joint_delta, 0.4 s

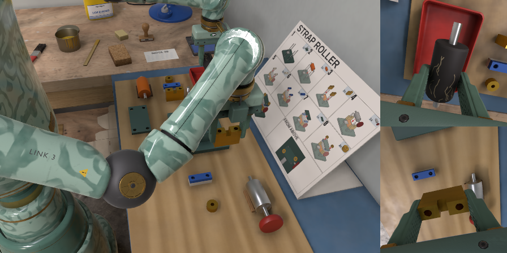R joints 61 14 -37 79 149 165 52, 538 -157 185, 0 0 -100, 100 0 0, 58. L joints 76 20 -69 43 102 -107 -36, 613 246 109, -1 0 -100, -100 1 1, 39. Torso joints 421. Base. Camera 330 -609 686, 19 69 -70, 97 -23 3

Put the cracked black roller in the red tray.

R501501499501501502500488 L492495499493487517490489 B500500500
